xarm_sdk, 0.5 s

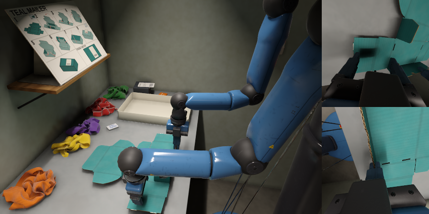R 411 -88 888, 0 7 -100, 100 -2 0, 3. L 502 196 904, 0 -38 -93, -1 -93 38, 80. Base. Camera 338 737 1548, 15 -86 -48, -98 -18 1
right.set_servo_cartesian([410.5, -87.6, 888.4, 179.9, -3.9, 89.0])
right.set_gripper_position(23)
left.set_servo_cartesian([501.5, 195.8, 904.2, 157.9, -0.2, -0.6])
left.set_gripper_position(721)
base.move(0.0, 0.0, 0.0)

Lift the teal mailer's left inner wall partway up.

right.set_servo_cartesian([410.5, -87.4, 887.9, 180.2, -4.0, 88.9])
right.set_gripper_position(4)
left.set_servo_cartesian([487.6, 202.4, 856.6, 157.9, -0.1, -1.6])
